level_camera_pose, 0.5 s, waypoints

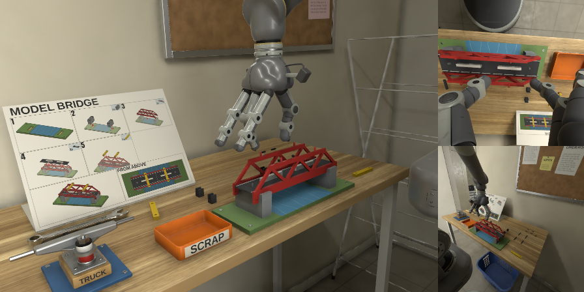R 107 195 769, 1 100 -2, -78 0 -63, 75, tips 0 -51 176, 30 119 162, 0 48 178, -30 120 161. Camera 370, -1 27 96, 100 4 0
R527549442501600498422500437075t500500500i500500500m500500500r500500500

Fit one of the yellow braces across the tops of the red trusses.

R527547442501600498422500438076t500501500i500504496r500505496
